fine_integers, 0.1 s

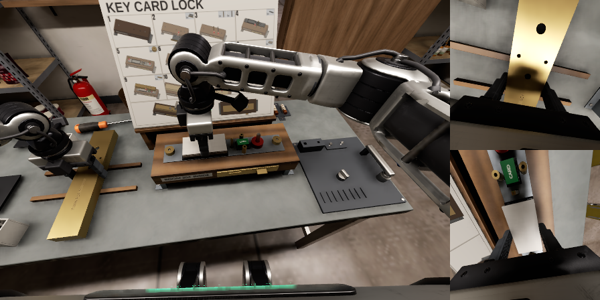R 405 46 123, 3 0 -100, -99 -10 -3, 56. L 371 381 24, 0 0 -100, 10 -99 0, 66. Base. Head -1 53. Camera 114 -2 469, 60 -1 -80, -2 -100 0
40481,4569,12252,-23156,20913,-306,5572,37082,38089,2384,-31345,-1632,55,6575,0,0,0,-224,9222

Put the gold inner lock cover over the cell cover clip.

40528,4605,11598,-23240,21026,-4,4572,37075,38082,2402,-31350,-1635,38,5563,-14,-2,3,-229,9218
